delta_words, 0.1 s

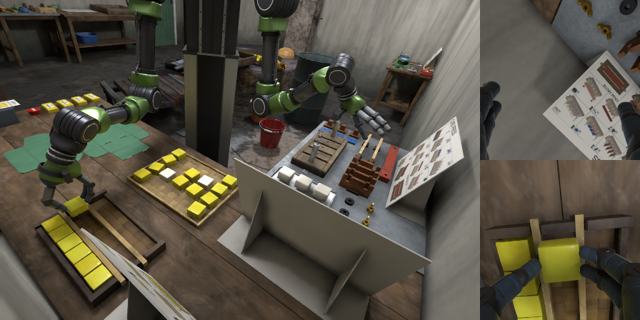R -422 547 480, 0 100 0, 60 0 80, 41, tips 0 -29 145, 12 29 146, -12 29 147. L 479 335 681, 60 56 -57, 20 59 79, 126, tips 0 75 145, 12 -74 147, -12 -74 147. Base. Camera 622, 6 58 81, 99 -11 0

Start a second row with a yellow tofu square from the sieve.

R left 1 down 19 tipaway 0 close 15t500506499i500495499m500495499 L right 0i500500500m500500500 B500500500
